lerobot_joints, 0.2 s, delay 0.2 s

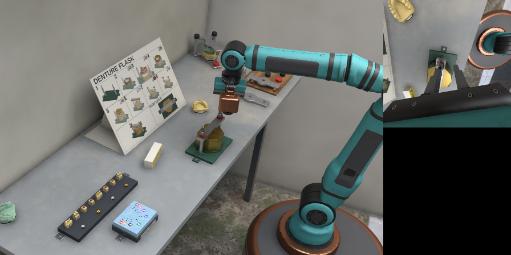R joints -31 -17 112 -1 85 -100, 421 215 142, 1 -1 -100, -76 -65 0, 31. Camera -508 1388 1142, 55 -59 -59, -69 -72 8
{"j1.pos": -31.1, "j2.pos": -17.1, "j3.pos": 112.4, "j4.pos": -0.5, "j5.pos": 84.5, "j6.pos": -99.7, "grip.pos": 28}

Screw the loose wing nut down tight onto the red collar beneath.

{"j1.pos": -30.7, "j2.pos": -15.3, "j3.pos": 112.0, "j4.pos": 0.0, "j5.pos": 83.2, "j6.pos": -108.6, "grip.pos": 48}
